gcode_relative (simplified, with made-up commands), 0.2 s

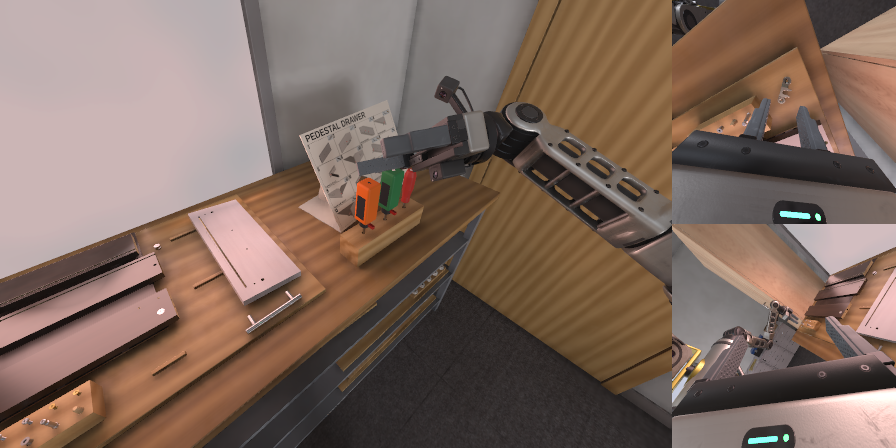R 429 -93 380, -15 98 -8, 77 7 -64, 110. L 176 538 86, 0 0 -100, 12 99 0, 38. Base. Camera 124 -8 540, 75 -8 -66, -10 -99 0

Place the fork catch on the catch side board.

T1 G91 G1 X0.0 Y0.0 Z0.0 A0.0 B0.0 C0.0 S110.0
T2 G91 G1 X-1.0 Y0.1 Z-7.0
